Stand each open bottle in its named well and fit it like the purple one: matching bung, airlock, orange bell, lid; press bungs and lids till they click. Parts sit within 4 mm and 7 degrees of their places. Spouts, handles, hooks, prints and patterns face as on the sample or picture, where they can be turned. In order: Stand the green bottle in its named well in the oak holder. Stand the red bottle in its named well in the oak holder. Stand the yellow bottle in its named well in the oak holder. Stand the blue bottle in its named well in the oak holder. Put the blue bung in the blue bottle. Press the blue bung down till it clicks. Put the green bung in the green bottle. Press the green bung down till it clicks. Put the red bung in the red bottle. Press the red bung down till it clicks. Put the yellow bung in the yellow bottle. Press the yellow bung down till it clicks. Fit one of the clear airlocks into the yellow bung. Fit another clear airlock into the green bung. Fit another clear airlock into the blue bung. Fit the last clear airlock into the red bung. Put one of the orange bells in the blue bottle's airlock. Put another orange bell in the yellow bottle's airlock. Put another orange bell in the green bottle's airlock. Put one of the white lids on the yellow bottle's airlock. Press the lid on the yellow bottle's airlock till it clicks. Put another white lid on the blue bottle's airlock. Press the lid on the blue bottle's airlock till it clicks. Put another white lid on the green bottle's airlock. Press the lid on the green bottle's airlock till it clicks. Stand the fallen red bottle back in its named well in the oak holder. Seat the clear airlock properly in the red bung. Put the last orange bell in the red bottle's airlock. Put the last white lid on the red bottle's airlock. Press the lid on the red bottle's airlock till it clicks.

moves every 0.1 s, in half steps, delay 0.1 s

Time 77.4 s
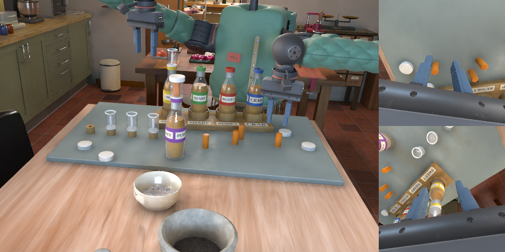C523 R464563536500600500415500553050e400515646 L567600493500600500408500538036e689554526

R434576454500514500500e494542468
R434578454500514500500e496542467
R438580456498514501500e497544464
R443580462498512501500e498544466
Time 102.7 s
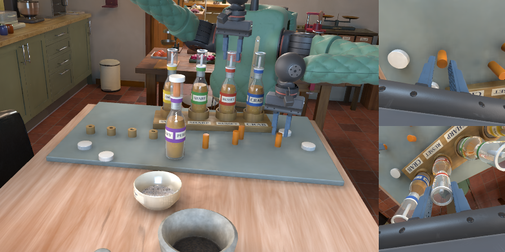C523 R537567553500600500407500538034e428499615 L575616508500600500408500538019e699561530

R499500503
hold
R500496504
R499472506
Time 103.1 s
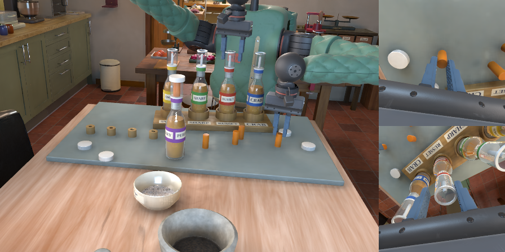C523 R537567553500600500407500538047e428500615 L575615508500600500408500538019e699561531

R497446502e504488507 L498492504
R489432497e505484511 L500466507
R480438491e501490509 L497434511
R460464470e489510502 L494406520
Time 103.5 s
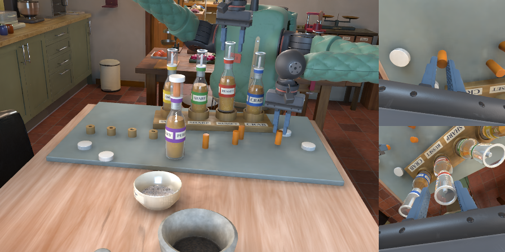C523 R536557552500600500407500538047e428497618 L575611509500600500408500538019e699560531

R440492450500500500489e483528492 L489394531e483456496
R431526430e480544479 L487390539e482454494
R434548421e485550469 L485388544e481454496
R446568418e493554459 L487388551e478454495
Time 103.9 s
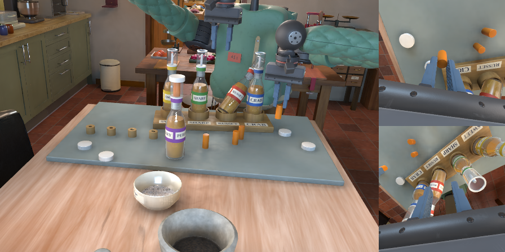C523 R524558540500600500407500538036e425500619 L573590515500600500408500538019e697552531

R461572423e502552454 L486392553e475454494
R473578423e508554448 L484392557e471454495
R477584422e514556444 L483392563e468450494
R486588424e520558441 L480396567e464448494
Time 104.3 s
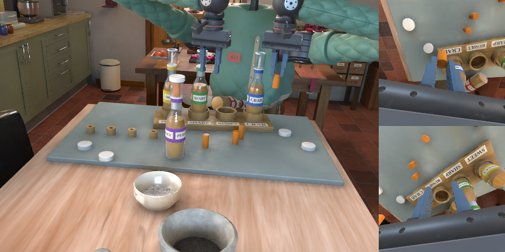C523 R517574523500600501407500538036e424509611 L570569525500600500408500538019e694541531

R493588429e523558439 L478402570e462450495
R498594433e527560438 L477408576e462450495
R502592440e528560440 L476420579e460452497
R504588450e526558446 L477440580e463458497
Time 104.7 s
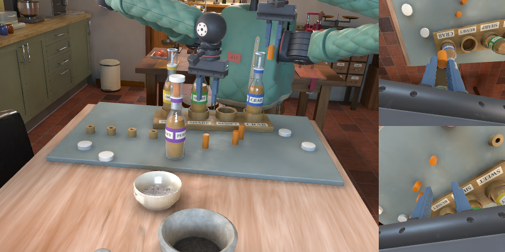C523 R515593508500600501407500538036e428519601 L566550539500600500408500538019e687529531

R507576462e524552455 L478466578
R503558479e516542469 L483496560
R504542491 L489510540
R502520499 L493512519
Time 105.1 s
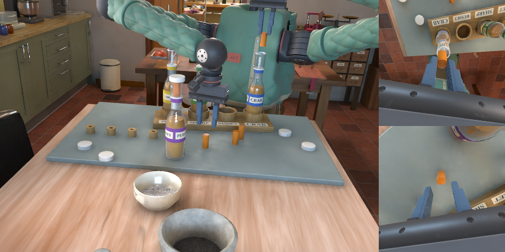C523 R516607501500600500407500538036e432528593 L562545552500600500408500538019e681521531

R501506502
L498498504
hold
hold
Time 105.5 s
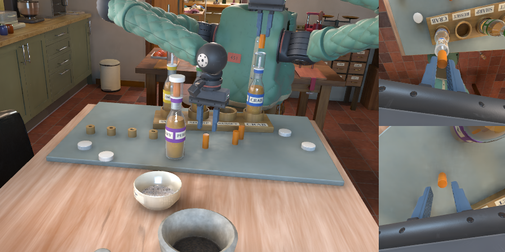C523 R516609501500600500407500538036e432529592 L562546554500600500408500538019e681522531

hold
R498496504
L498498504
hold
hold
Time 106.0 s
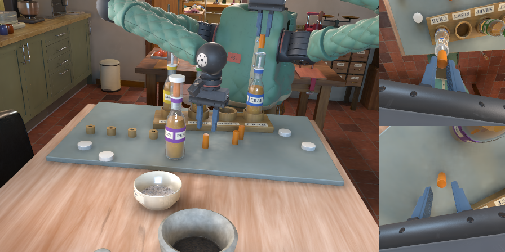C523 R516609501500600500407500538036e432529593 L562546554500600500408500538019e680522531

hold
E502508
E509532
E518565
E527596
E531612
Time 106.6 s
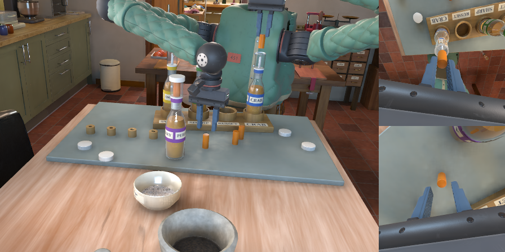C523 R516609501500600500407500538036e432529593 L562546554500600500408500538019e680522531

E530607
E523583
hold
hold
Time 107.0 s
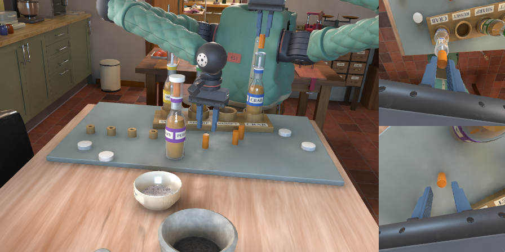C523 R516609501500600500407500538036e432529593 L562546554500600500408500538019e680522531

hold
hold
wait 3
E494499
E475494
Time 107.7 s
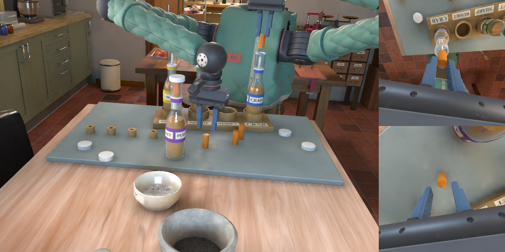C523 R516609501500600500407500538036e432529593 L562546554500600500408500538019e680522531

E445486
E411476
E380468
E357461
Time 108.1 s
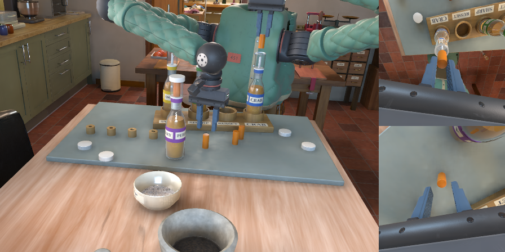C523 R516609501500600500407500538036e432529593 L562546554500600500408500538019e680522531

E345458
E345458
E358462
E382469
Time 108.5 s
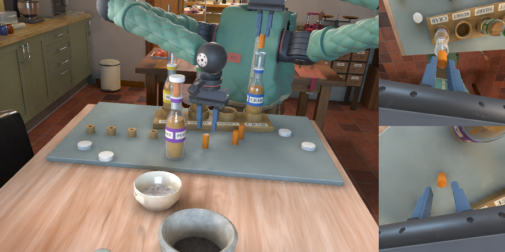C523 R516609501500600500407500538036e432529593 L562546554500600500408500538019e680522531

E416478
hold
hold
hold
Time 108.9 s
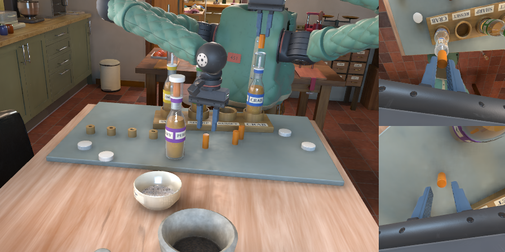C523 R516609501500600500407500538036e432529593 L562546554500600500408500538019e680522531

hold
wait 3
E502500
E514500
E535500
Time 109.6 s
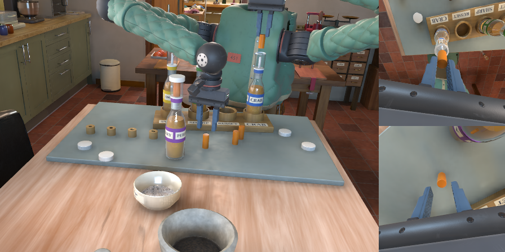C523 R516609501500600500407500538036e432529593 L562546554500600500408500538019e680522531

E561500
E588500
E614500
E637500
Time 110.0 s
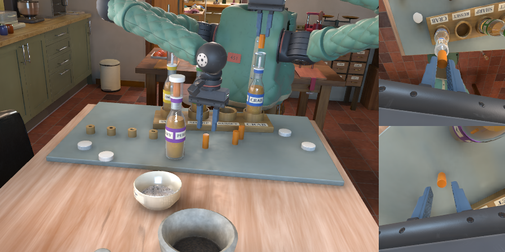C523 R516609501500600500407500538036e432529593 L562546554500600500408500538019e680522531

E655500
E670500
E681500
E687500
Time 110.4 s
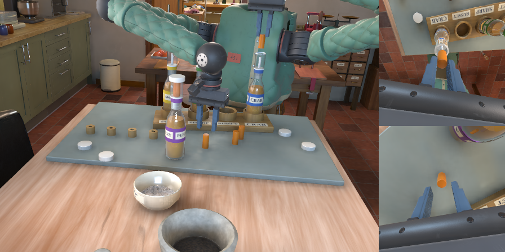C523 R516609501500600500407500538036e432529593 L562546554500600500408500538019e680522531

E688500
E684500
E674500
E660500
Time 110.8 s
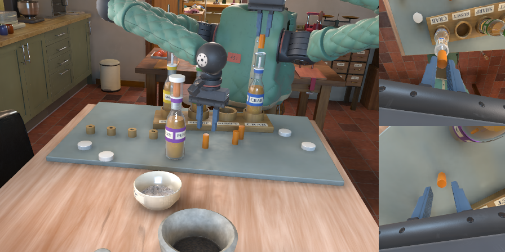C523 R516609501500600500407500538036e432529593 L562546554500600500408500538019e680522531

E642500
E620500
E596500
E569500
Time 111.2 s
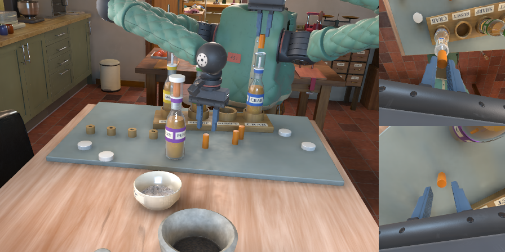C523 R516609501500600500407500538036e432529593 L562546554500600500408500538019e680522531

E541500
hold
hold
hold
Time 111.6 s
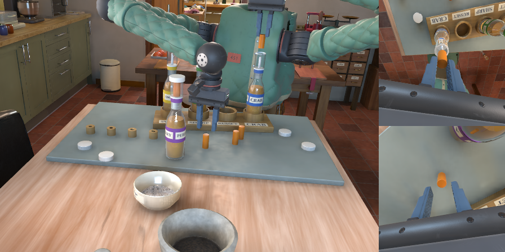C523 R516609501500600500407500538036e432529593 L562546554500600500408500538019e680522531

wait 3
E499499
E486497
E461492
E428485
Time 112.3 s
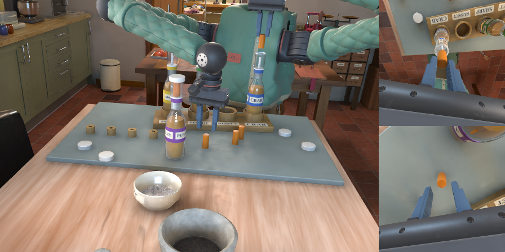C523 R516609501500600500407500538036e432529593 L562546554500600500408500538019e680522531

E396479
E368473
E349469
E340467
